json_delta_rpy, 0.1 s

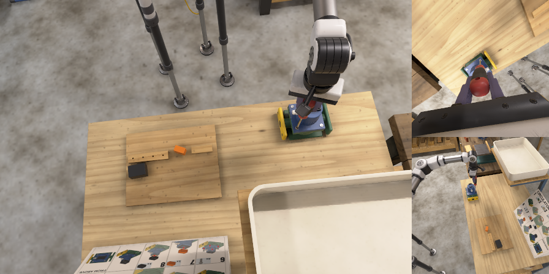R 842 73 236, 1 2 -100, -68 -73 -2, 31. Base. Camera 1072 -254 995, -34 6 -94, 43 90 -9

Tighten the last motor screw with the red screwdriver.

{"arm": {"position": {"x": 0.2, "y": -0.3, "z": 0.0}, "rotation": {"roll": -0.1, "pitch": 0.4, "yaw": -12.7}, "grip": 0.20}}
